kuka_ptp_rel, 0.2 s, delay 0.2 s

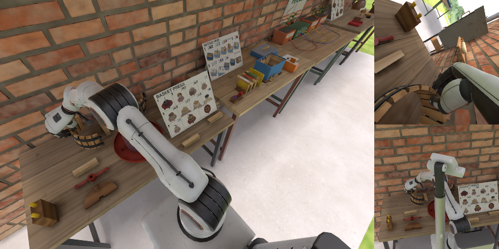R joints -14 54 66 40 47 -136, 820 298 156, 45 1 -89, -5 100 -1, 7, tips 22 49 177, 34 81 178, 9 75 176, -14 61 80, -31 59 72. Torso joints 581. Base. Camera 3 111 862, 50 -39 -77, -62 -79 0

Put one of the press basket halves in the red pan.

PTP_REL {A1 0.14, A2 -2.77, A3 2.31, A4 -5.26, A5 -4.03, A6 12.38}
GRIP(0.0)
